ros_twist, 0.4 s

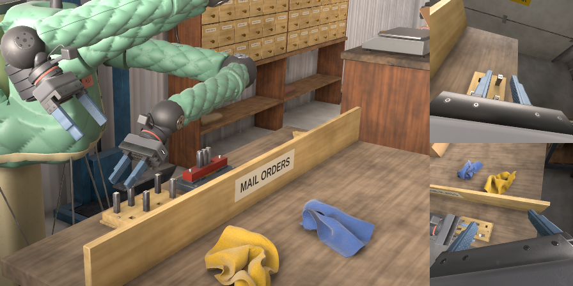R 343 -631 283, 66 -10 -74, -12 -99 3, 110. L 369 -484 103, -41 -70 -58, -86 50 0, 40. Base. Camera 710 -1786 653, -9 94 -32, 100 10 2

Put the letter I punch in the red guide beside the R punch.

right_twist: {linear: {x: 0.000, y: 0.000, z: 0.000}, angular: {x: 0.00, y: 0.00, z: 0.00}}
right_gripper: {position: 0.110}
left_twist: {linear: {x: -0.011, y: -0.018, z: -0.037}, angular: {x: -0.02, y: -0.01, z: 0.02}}
left_gripper: {position: 0.040}
cmd_vel: {linear: {x: 0.000, y: 0.000}, angular: {z: 0.000}}
